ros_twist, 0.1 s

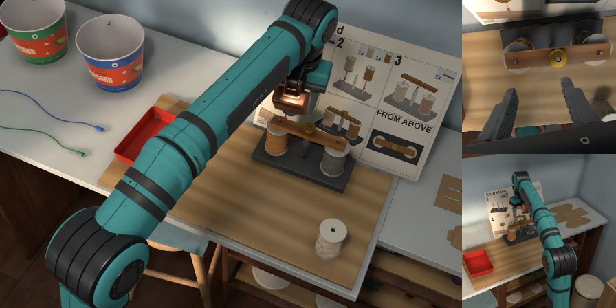R 747 96 215, -1 0 -100, 46 -89 0, 52. Camera 73 -390 1123, 42 43 -80, 72 -70 1

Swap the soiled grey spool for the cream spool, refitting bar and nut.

twist: {linear: {x: 0.013, y: -0.015, z: -0.001}, angular: {x: 0.05, y: 0.05, z: -0.20}}
gripper: {position: 0.052}
